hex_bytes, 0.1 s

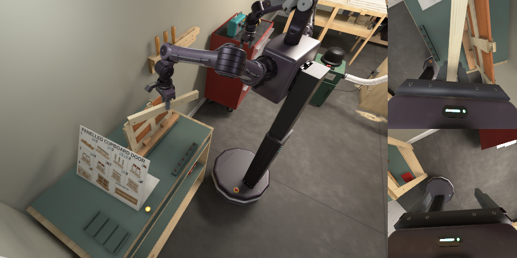R 410 720 1387, 0 100 0, 70 0 71, 110. L -106 707 748, -2 100 -2, -58 1 81, 22. Base. Camera 1050, 4 76 64, 100 -5 0

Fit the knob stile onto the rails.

8008008008008008000008358B37F48037F1720FF5800800800
